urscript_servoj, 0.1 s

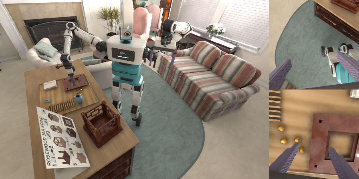R joints 12 114 -40 122 99 -56 66, 284 -470 907, 0 0 -100, -74 -67 0, 85. L joints 8 136 24 104 -36 102 -152, 298 324 1267, 0 0 -100, 0 -100 0, 128. Torso joints 391. Base. Camera 1082 317 1716, -73 -15 -67, -25 97 6
servoj([0.2144, 1.9928, -0.6985, 2.1277, 1.7222, -0.9783, 1.1565]) # right
rq_move(86) # right
servoj([0.1382, 2.3807, 0.4164, 1.8215, -0.6207, 1.7842, -2.6573]) # left
rq_move(0) # left
set_torso([0.391])
set_base([0.000, 0.000, 0.0000])

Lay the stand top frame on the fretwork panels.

servoj([0.2013, 1.9920, -0.8032, 2.1373, 1.6518, -0.8815, 1.1212]) # right
servoj([0.1370, 2.3817, 0.4171, 1.8209, -0.6207, 1.7836, -2.6575]) # left
set_base([0.000, 0.000, 0.0002])
